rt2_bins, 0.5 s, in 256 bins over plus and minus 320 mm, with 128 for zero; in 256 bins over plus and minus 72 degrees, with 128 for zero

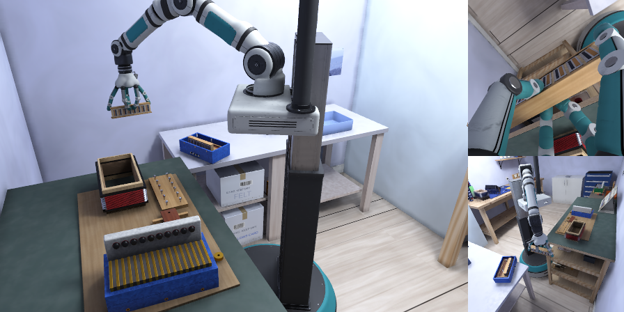R 661 -229 1015, -5 9 -100, -56 83 10, 18, tips 0 -18 146, 89 -29 145, 10 13 145, -9 13 146, -89 -29 145. Base. Camera 36 1231 1510, 10 -89 -44, -99 -10 -1

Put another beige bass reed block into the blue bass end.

0 99 78 113 130 130 90 250 128 128 128 128 128 128 128 128 128 128 128 128 128 128 128 128 128 128
